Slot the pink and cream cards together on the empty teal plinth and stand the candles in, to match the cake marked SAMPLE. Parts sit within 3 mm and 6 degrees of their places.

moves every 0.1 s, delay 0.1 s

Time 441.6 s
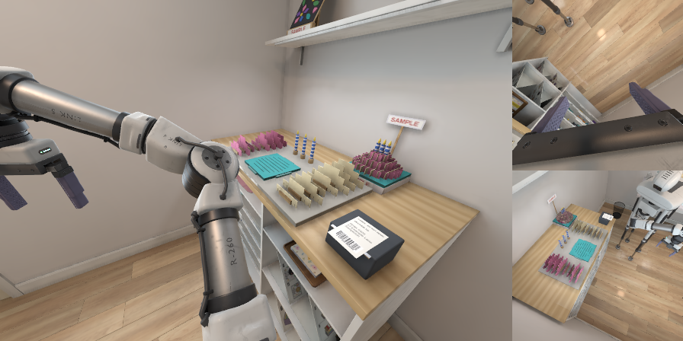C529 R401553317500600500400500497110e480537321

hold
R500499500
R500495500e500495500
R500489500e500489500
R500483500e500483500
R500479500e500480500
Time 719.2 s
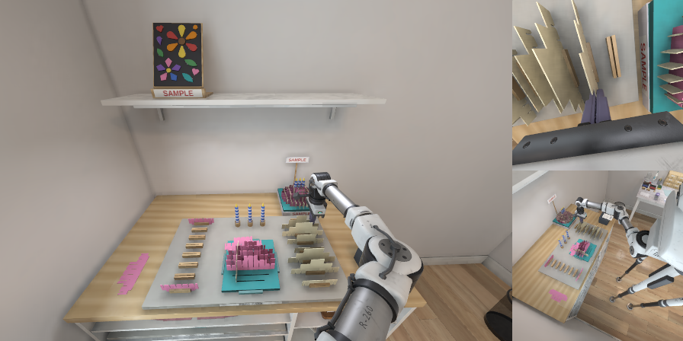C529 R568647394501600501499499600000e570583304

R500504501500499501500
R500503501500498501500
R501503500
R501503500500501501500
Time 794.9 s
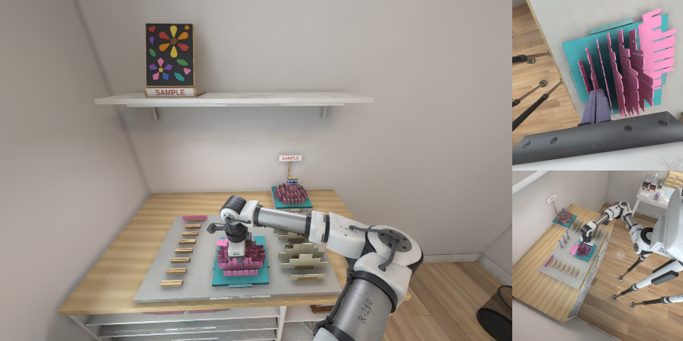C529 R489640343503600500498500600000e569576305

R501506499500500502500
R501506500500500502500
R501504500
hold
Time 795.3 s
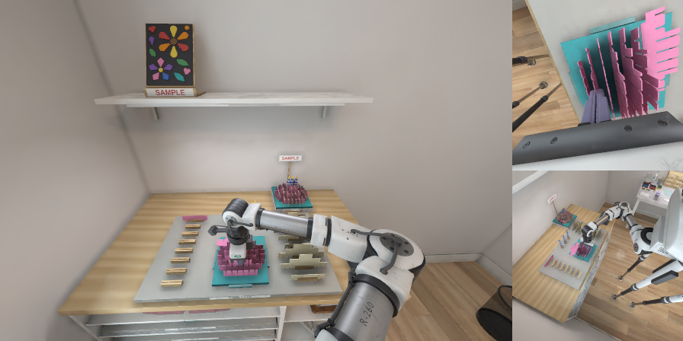C529 R489642343501600500498500600000e570578304

hold
R500500500500500501510
R500500500500500501507
hold
hold
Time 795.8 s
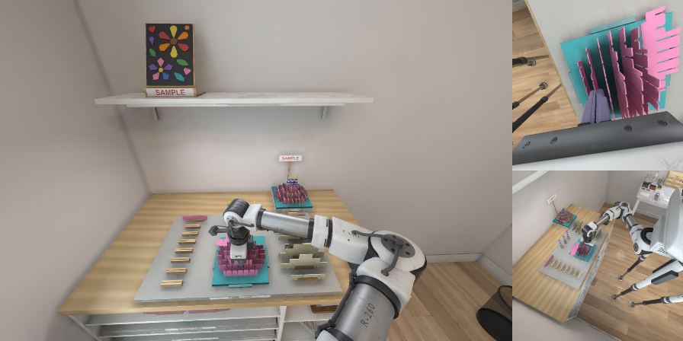C529 R489642343500600500498500600000e570579304

hold
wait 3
R500499499
R500497499
R500494500
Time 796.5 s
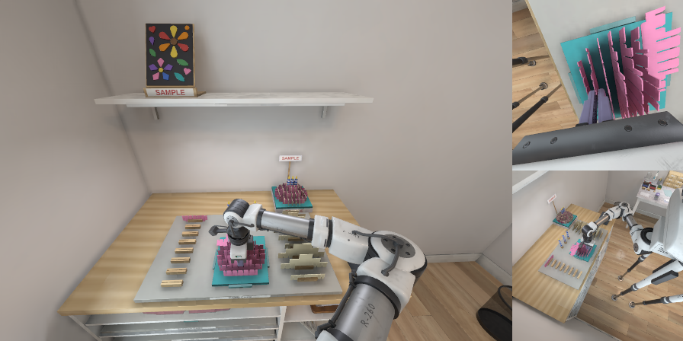C529 R489642343500600500498500600004e570579304

R500489500
R500485500e501495499
R500481500e499492500
R500479500e499490500
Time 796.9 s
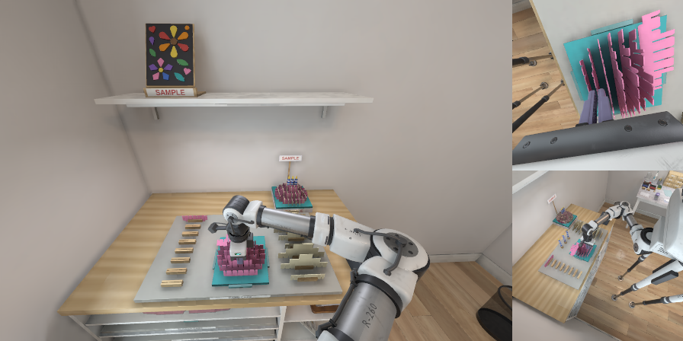C529 R489638343500600500498500600004e570577304

R500479500e499491500
R500482500
R500488500
R500493500
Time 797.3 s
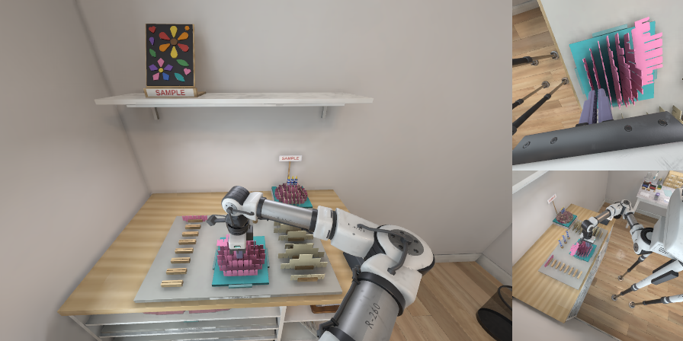C529 R489630343500600500498500600004e570574303

hold
hold
hold
R499500501500499499540
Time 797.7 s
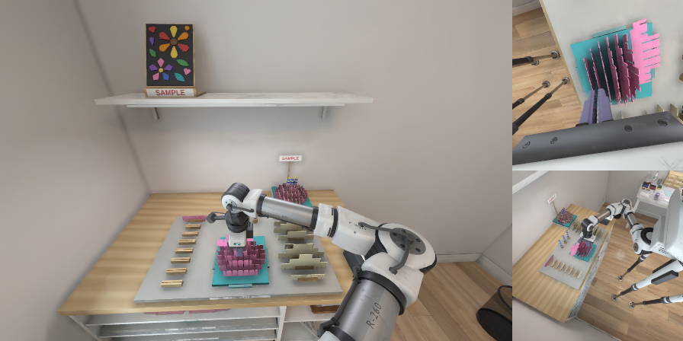C529 R489628343500600500498500600004e570573303

R499499502500497499540
R499498504500493500540
R499497505500490500540
R498497508500486500540
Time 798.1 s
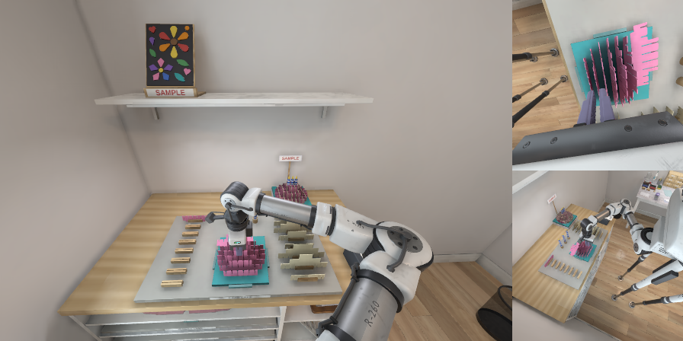C529 R489627344500600500491500600016e570572304

R498496510500484500540
R497496512500482500540
R497496513500482500538
R497496514500482500500
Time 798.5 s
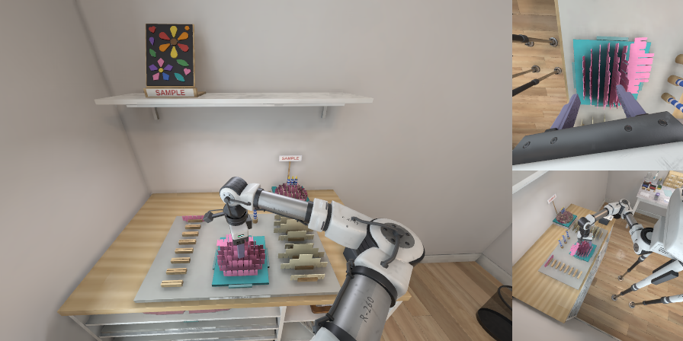C529 R488626348501600500468501595073e568572306

R496497515500483500500
R496497517500483500500
R496498518500483500500
R496499518500483500500
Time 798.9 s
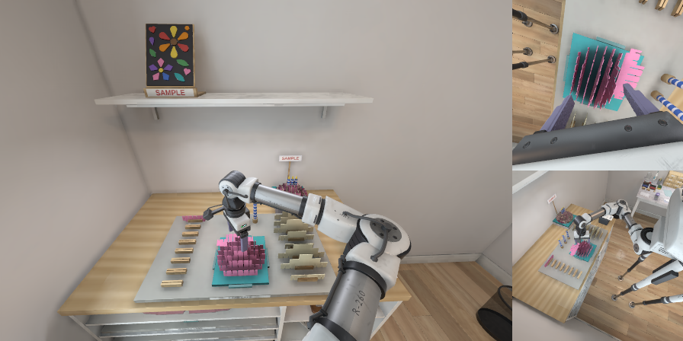C529 R486624355501600499446501584090e564573310

R495499519500483500500
R495500519500483500500
R495501519501482500500
R496501519501481500500
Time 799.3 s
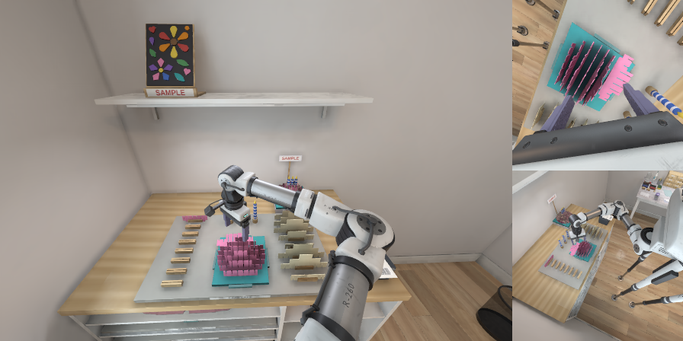C529 R484624363501600499426501568090e560573314

R496502520500481500500
R496503519500480500500
R495504518500479500500
R496504518500478500500
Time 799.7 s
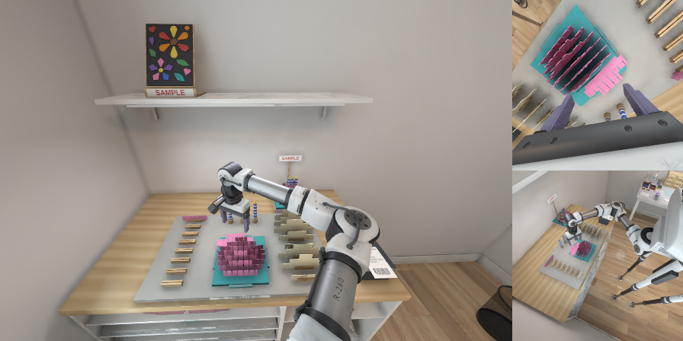C529 R483625371501600500410501544090e555574318

R496505517500478500500
R497507516501477500500
R497510514501478501500
R497513512500480501500
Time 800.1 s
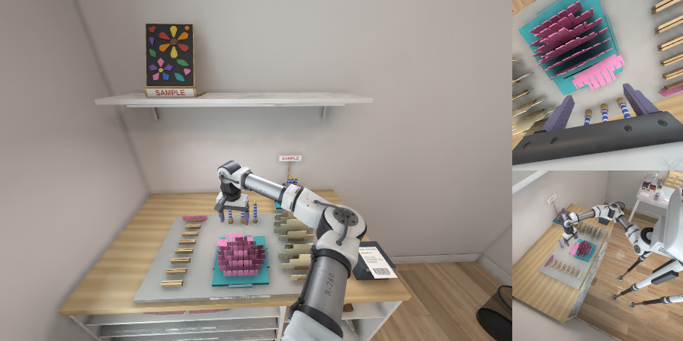C529 R481628378501600500401501513090e551575321

R498517509500483500500
R498522506501488500500
R499526504501493500500
R500526502500498500500
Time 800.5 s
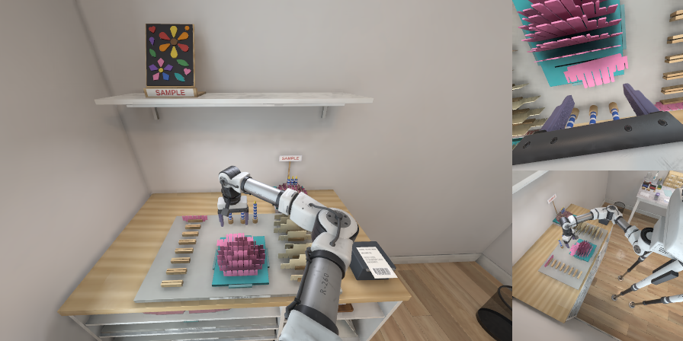C529 R480636381500600500400500491090e549579322

R501523500
R500516499
R500510499
R500505500
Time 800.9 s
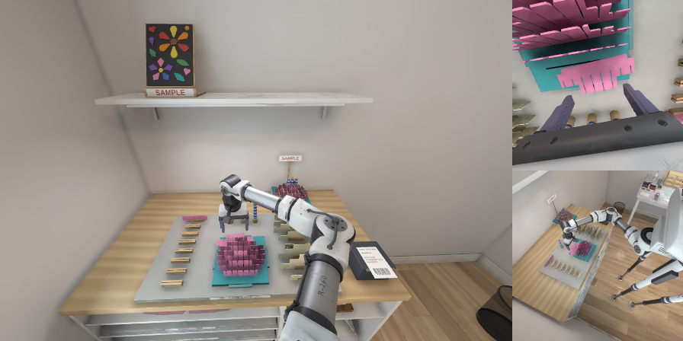C529 R480644381501600500400501491090e549584322

hold
hold
hold
R499503503
R498507506
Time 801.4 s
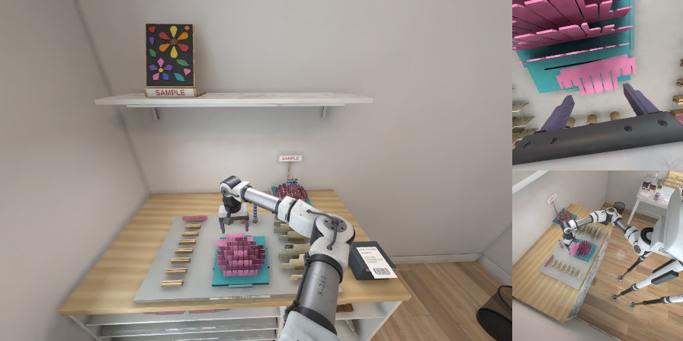C529 R481645381501600500400501491090e548584322

R498512507
R498515506e495512502
R499513503e497511501
R500510501
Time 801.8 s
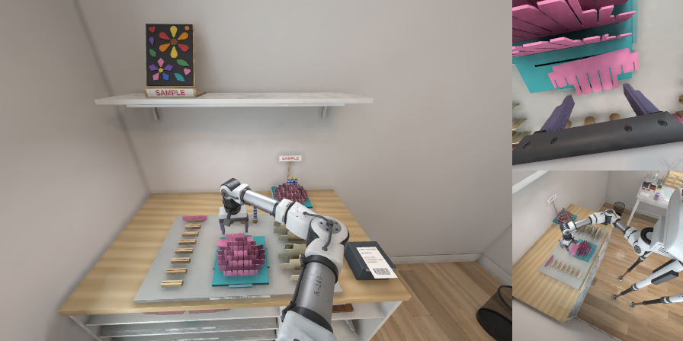C529 R480650384501600500400501491090e546587323

hold
hold
R500500500
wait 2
R500501499
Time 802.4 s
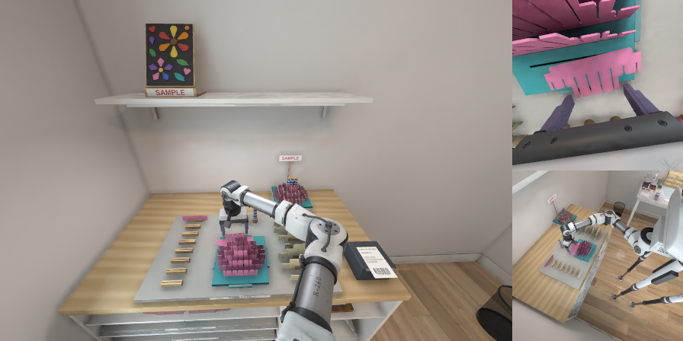C529 R480652384501600500400501491090e546589324

R500502498
R500503499
R500503500
hold
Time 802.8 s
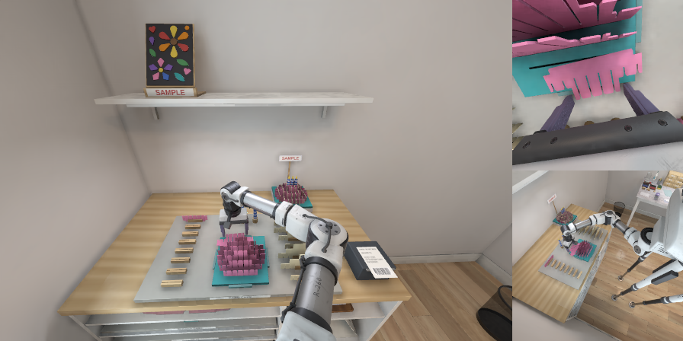C529 R480653384501600500400501491090e546589323

hold
hold
R500500500500500501488
hold
R500500500500500500500
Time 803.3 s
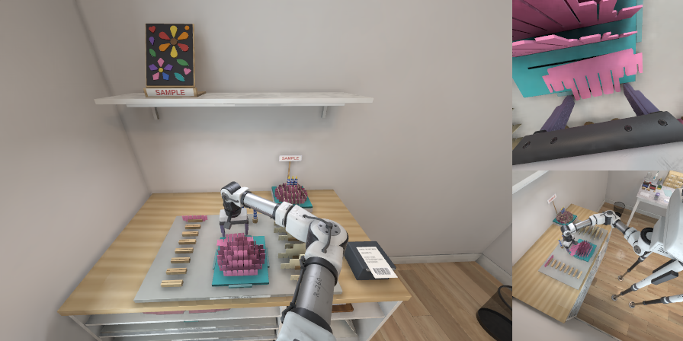C529 R480653384500600500400500491090e547589323

hold
hold
R500500500500500500497
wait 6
R500498500
R500497500
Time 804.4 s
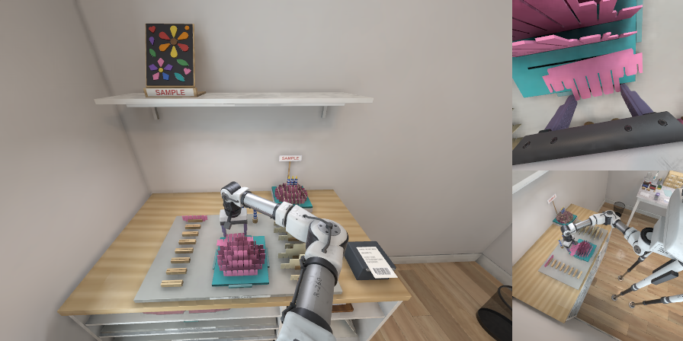C529 R480653384500600500400500491079e547589323

R500494500
R500492501
R500490502
R500490502
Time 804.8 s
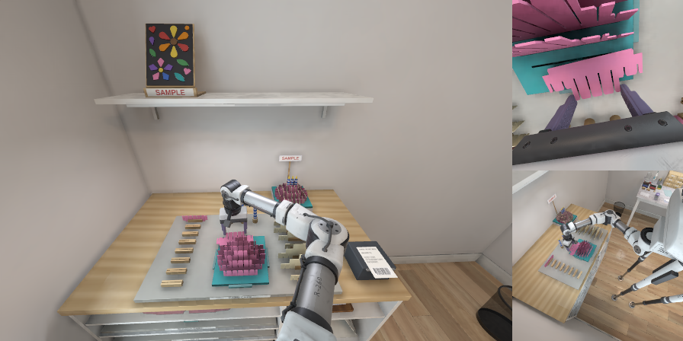C529 R480650384500600500400500491079e547588323

R500490502
R500492501
hold
hold
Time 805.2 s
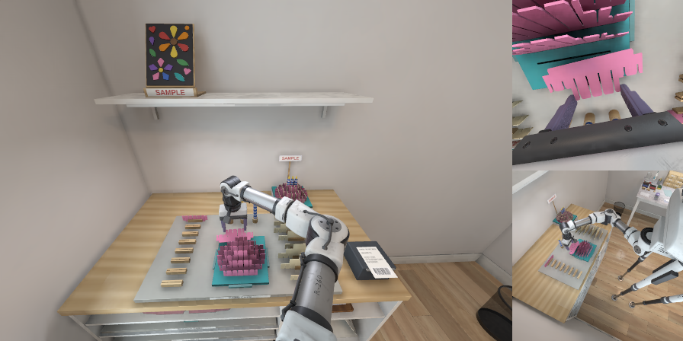C529 R480646384500600500400500491079e546586324

hold
R497499501
R492498501
R484497501500501500500
R476497500
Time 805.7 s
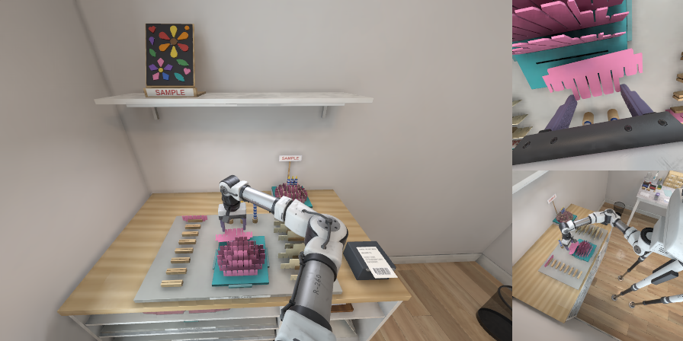C529 R478646385500600500400500491079e545586324

R466496500500502500500
R460496500500503500500
R456496498500506500500
R454497495500510500500
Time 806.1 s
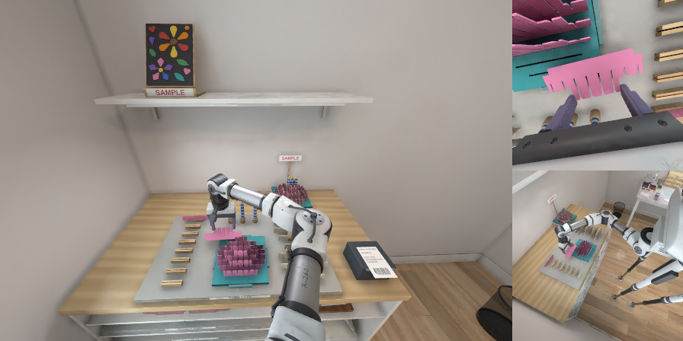C529 R465645385500600500400500494079e536585329

R454498492501514500500
R454499490501518500500
R456500488500521500500
R458501486500522500500
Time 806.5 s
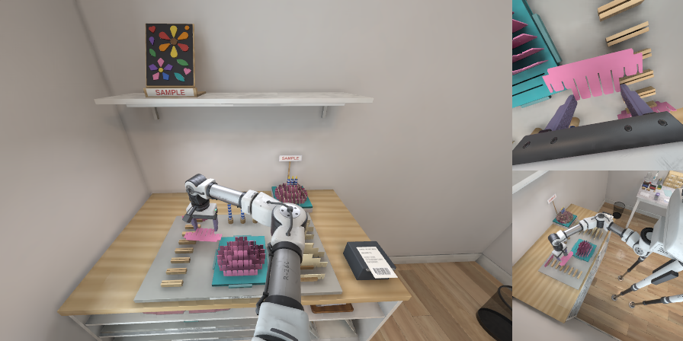C529 R446644382501600501401500513079e522584333

R463501485500524500500e473504504
R466500484500524501500e476506503
R470500483500524501500
R473499482501524500500
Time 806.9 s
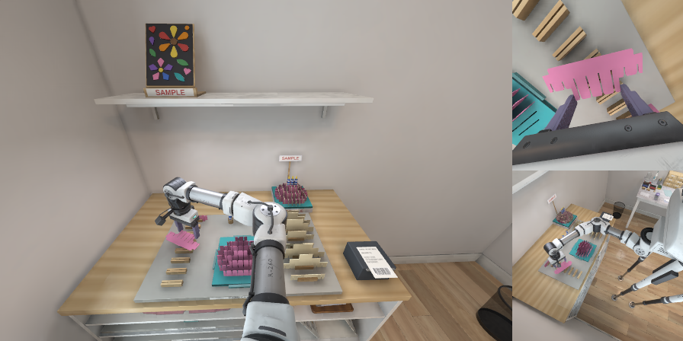C529 R430644376501600500411501545079e510585335

R477500481500524500500
R480500480500524501500
R482500480500524501500
R483500479500524500500
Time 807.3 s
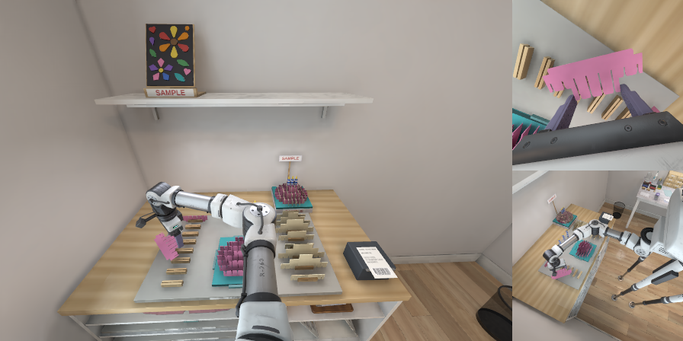C529 R420644368500600500431500573079e504586336

R484501478500523500500
R485502478500523500500
R485503478500522500500
R485503478500522500500
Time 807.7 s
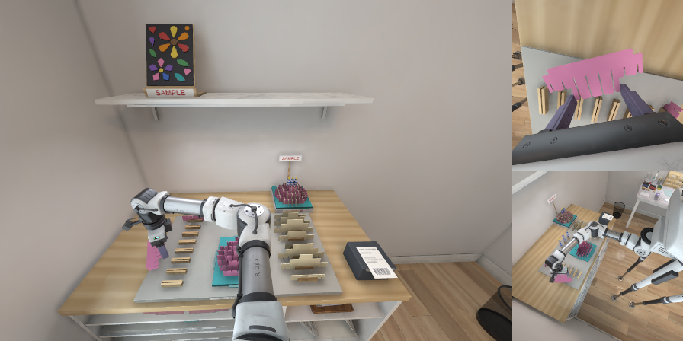C529 R413644359500600501459499591079e500586336

R485504478500521500500
R484504477500521500500
R484505478500521500500
R483505478500521500500
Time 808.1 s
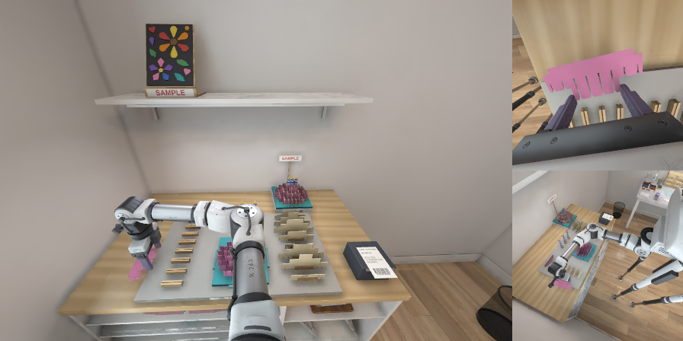C529 R407646350501600501489499599079e495587335

R483505478500522500500
R483504478500522500500
R484504478500523500500e484508497
R484503478500524500500
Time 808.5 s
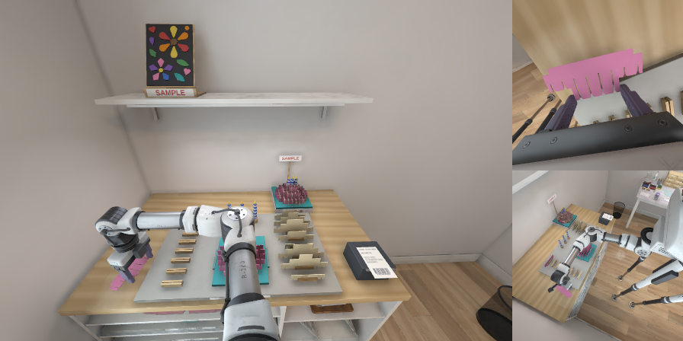C529 R399648341501600501521499598079e489589335

R484502478500525500500
R484499479500526500500
R485498479500527500500
R486496480500528500500
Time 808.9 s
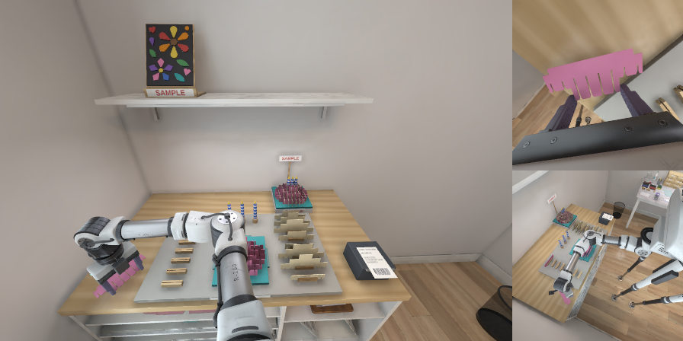C529 R393649332501600501554499584079e482591333

R486495480500530501500
R487494480500531501500
R488495481500531501500
R489496482500530501500
